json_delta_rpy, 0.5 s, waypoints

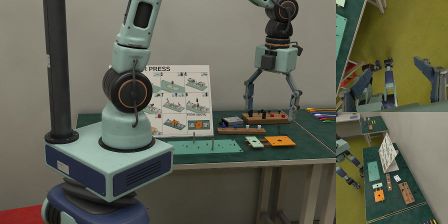R 356 -230 279, 0 0 -100, 3 -100 0, 119. Base. Camera -653 -756 649, 70 63 -33, 68 -74 3

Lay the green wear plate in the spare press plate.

{"arm": {"position": {"x": 153.9, "y": 101.0, "z": -77.8}, "rotation": {"roll": -0.4, "pitch": -0.2, "yaw": 21.8}, "grip": 0.42}}
